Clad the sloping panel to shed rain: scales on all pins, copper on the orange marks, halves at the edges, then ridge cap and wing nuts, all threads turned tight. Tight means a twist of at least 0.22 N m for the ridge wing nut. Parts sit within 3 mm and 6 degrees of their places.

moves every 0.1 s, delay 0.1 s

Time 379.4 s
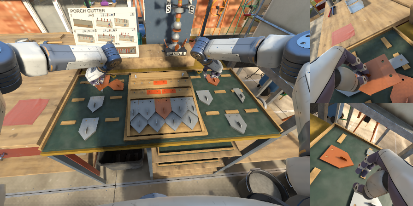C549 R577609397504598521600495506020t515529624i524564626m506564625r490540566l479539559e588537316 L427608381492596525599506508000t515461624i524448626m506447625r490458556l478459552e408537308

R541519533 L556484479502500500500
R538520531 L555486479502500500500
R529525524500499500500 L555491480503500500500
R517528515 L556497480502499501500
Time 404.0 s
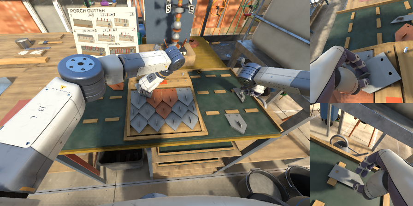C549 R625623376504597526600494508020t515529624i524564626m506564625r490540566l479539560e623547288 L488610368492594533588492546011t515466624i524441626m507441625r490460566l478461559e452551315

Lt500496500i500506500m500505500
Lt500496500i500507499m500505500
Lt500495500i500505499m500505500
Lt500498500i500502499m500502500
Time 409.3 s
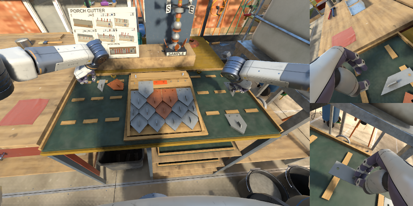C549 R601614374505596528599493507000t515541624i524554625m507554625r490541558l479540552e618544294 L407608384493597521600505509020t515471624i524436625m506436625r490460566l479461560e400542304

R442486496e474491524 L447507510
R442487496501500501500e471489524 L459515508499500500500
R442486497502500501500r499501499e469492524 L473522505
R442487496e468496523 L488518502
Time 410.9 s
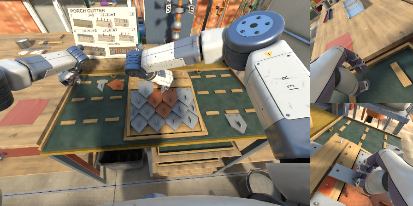C549 R506601368505593538600492506000t515540624i524554625m506554625r490543556l478542551e550532322 L384616389494598519600505508020t515471624i524436625m506436625r490460566l479461560e396549303

R441498496502499501500t501513495i498494497m500495497e453536498
R441499496502499501500t501515494i498493497m500494497e451536493
R444501496502500500500t502516494e449529486
R458511498502500500500e456523485 Le500500501
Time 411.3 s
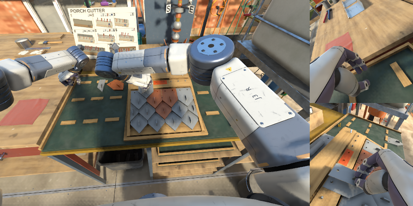C549 R482600367504592539600493507000t515541624i523554625m506554625r490543556l478542551e530544321 L384616389494598519600505508020t515471624i524436625m506436625r490460566l479461560e396549303

R474520501502500500500t502515494e470521489
R489516502e487516494 Le499501499
R497507501
Rt501510497i499495498m500496498
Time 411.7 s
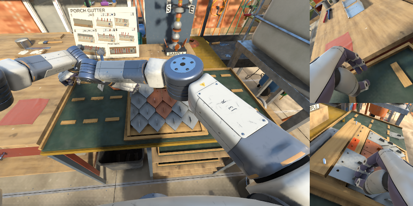C549 R470606367505591541599492506000t515541624i523554625m506554625r490543556l478542551e517552316 L384616389494598519600505508020t515471624i524436625m506436625r490460566l479461560e396549303

hold
hold
R500503501504500498500
R500507501506501497500e495508497
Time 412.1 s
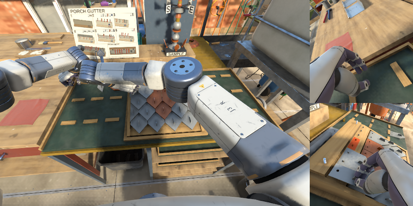C549 R470606367504591541599492506000t515541624i523554625m507554625r490543556l478542551e517553316 L384617389494598519600505508020t515471624i524436625m506436625r490460566l479461560e396549303

R500508500505501497500e496511497
R500507500e498513498
R500508501e498509499
R500508502
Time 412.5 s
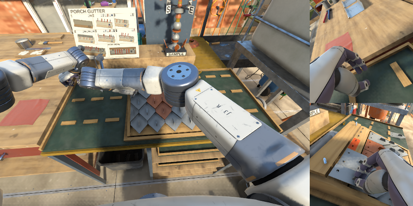C549 R470609367508588547599488505000t515541624i523554625m507554625r490543556l478542551e515557315 L384617389494598519600505508020t515471624i524436625m506436625r490460566l479461560e396549303

hold
R500501500 L500499500
Rt501511496m499495498
hold
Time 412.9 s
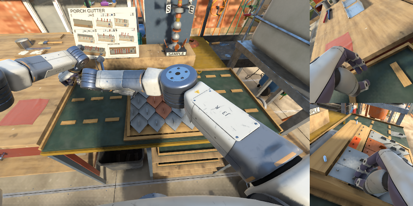C549 R470611368508588547599488505000t515541624i523554625m507554625r490543556l478542551e515558315 L384616389494598519600505508020t515471624i524436625m506436625r490460566l479461560e396549303

hold
Rt501505498i499498499m500498499
Rt500499500i500499500m501500500
Rt500498500i500502500m500502500
Rt500496500i500504500m500504500
Rt500491500i501510500m500510500r500499502l500499501
Rt500491500i500508500m500508500r500500504l501498505
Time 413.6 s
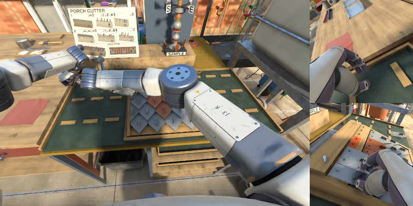C549 R470611368508588547599488505005t515537624i523557625m507557625r490543556l478542551e515558315 L384616389494598519600505508020t515471624i524436625m506436625r490460566l479461560e396549303

Rr500499504l500499503
Rl501498504
Rr500497504l501498503
Rr500498504l501499504
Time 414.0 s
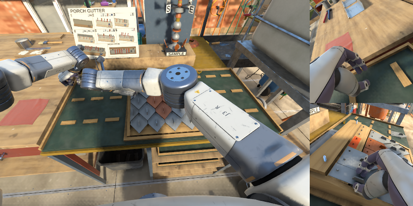C549 R470611368508588547599488505020t515529624i523564625m507564625r490542561l478540556e515558315 L384616389494598519600505508020t515471624i524436625m506436625r490460566l479461560e396549303

R500495500r500499504l500500502
R500486500i500500501l500500502
R508481498499500500500r500500502e512482506 L511499501
R524483493498500500500 L530497502
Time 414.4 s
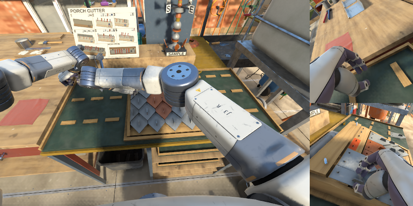C549 R470607368508588547599489505020t515529624i523565625m507564625r490540565l478539559e515557315 L384616389494598519600505508020t515471624i524436625m506436625r490460566l479461560e396549303

R541489489497501500500e544472518 L547495504e510498507
R552498486496501501500e552475517 L553494505e524496513
R555504485496501501500e554481514 L553495505
R554507484496500501500e552479509 L552494505
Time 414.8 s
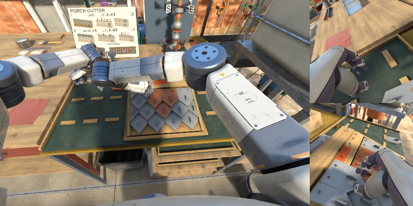C549 R486604363507590543599489505020t515529624i523564626m507564625r490540566l478539560e530547321 L402614390494598519600505508020t515471624i524436625m506436625r490460566l479461560e402548306

R554507485496500500500e547469503 L551496503
R554507484496501500500e542464498 L550495503
R555506484495501500500e543474497 L550494504
R554506484495501500500e544479495 L551495504
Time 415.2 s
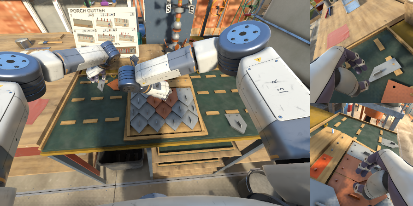C549 R508607356507592539599490505020t515529624i523564626m507564625r490540566l478539560e550536323 L422612392494598519600505508020t515471624i524436625m506436625r490460566l479461560e414547311

R555507485495501500500e543482493 L545502504
R555507485496501500500e546484490 L531513503
R554506485496501500500 L516517501
R553506485496501500500 L506511500
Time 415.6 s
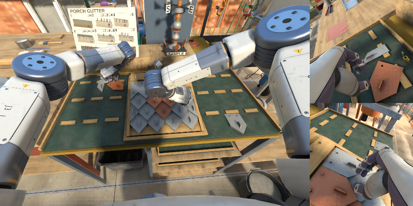C549 R529610350507594534600491505020t515529624i523564626m507564625r490540566l478539560e567529320 L437615393493598519600505508020t515471624i524436625m506436625r490460566l479461560e427549315

R553506484496500500500
R553506484496500501500e552503480
R553506484496501501500e551507477
R554507485496501500500e551506473
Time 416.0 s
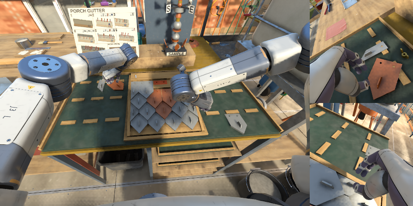C549 R551612343506596529600493505020t515529624i523564626m507564625r490540566l478539560e588528314 L439616393494598519600505508020t515471624i524436625m506436625r490460566l479461560e429551315

R554507485496500500500e547504469
R554506485496500500500e548506464
R554506484497501500500e551516458
R554506484497501500500e551526452 L500500500
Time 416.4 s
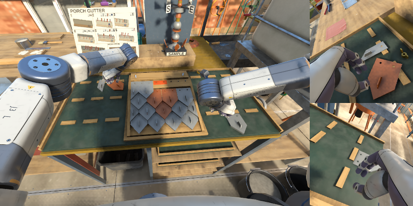C549 R575615336505597523600494505020t515529624i523564626m507564625r490540566l478539560e614532296 L439616393494598519600505508020t515471624i524436625m506436625r490460566l479461560e429551315

R554508484496500500500e549533446
R554507485496500500500e543533442
R547511487497501500500e532530449
R533519490e518523467
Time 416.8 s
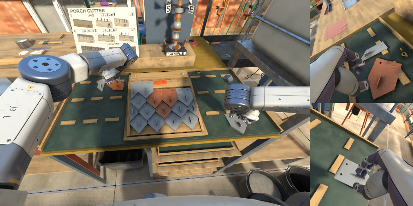C549 R594618331504598518600495505020t515529624i523564626m507564625r490540566l478539560e628542280 L438616393494598519600505508020t515471624i524436625m506436625r490460566l479461560e429551315

R518520495e507515485
R506512499e502507496
R501503501500500500500e500500500
Re500499500
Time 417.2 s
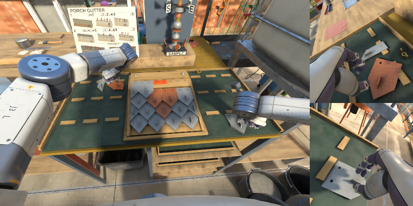C549 R601624328505598518600494504020t515529624i523564626m507564625r490540566l478539560e633549270 L438616393494598519600505508020t515471624i524436625m506436625r490460566l479461560e429551315

hold
hold
R500500500
hold
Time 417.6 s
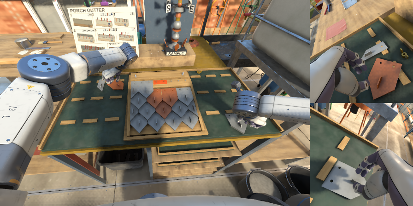C549 R601623329505598518600495504020t515529624i523564626m507564625r490540566l478539560e633548270 L438616393494598519600505508020t515471624i524436625m506436625r490460566l479461560e429551315

hold
R500501500
hold
hold
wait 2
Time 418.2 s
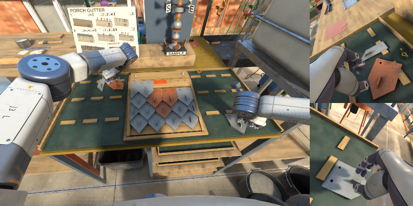C549 R601623329505598518600495504020t515529624i523564626m507564625r490540566l478539560e633548271 L438616393494598519600505508020t515471624i524436625m506436625r490460566l479461560e429551315

R499500501 L498500500 B500500499
R498500502 L496500499 B500500497
R496500503500499500500 L494500498500499500500 B500500496
R495500505500498500500 L492500497 B500500494
R493500506500498500500 L489500496500498500500 B500500492
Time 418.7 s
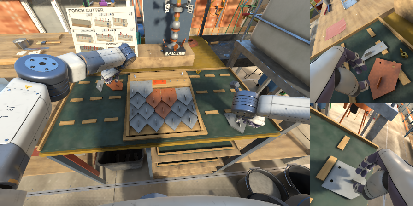C549 R600623329505598518600494505020t515529624i523564626m507564625r490540566l478539560e632548272 L437616393494598519600505509020t515471624i524436625m506436625r490460566l479461560e427550315

R492500507500498500500 L487500495500498500500 B500500490
R490499508500498500500 L486500495500497500500 B500500489
R489500510500497500500 L483500494500497500500 B500500487
R487500511500497500500 L482500493499497500500 B500500485
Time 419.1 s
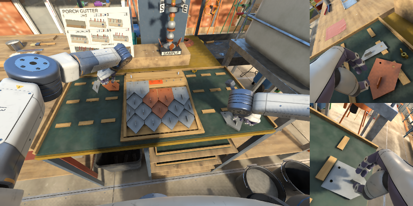C549 R596623333504598518599494509020t515529624i523564626m507564625r490540566l478539560e630547277 L431616390493598519599505512020t515471624i524436625m506436625r490460566l479461560e422550314

R487500511500496500500 L480500491499497500500 B500500484
R485500512500496500500 L479500490500496500500 B500500483
R484500512500496500500 L476500489500496500500 B500500482
R482500513500496500500 L475500489500496500500 B500500480
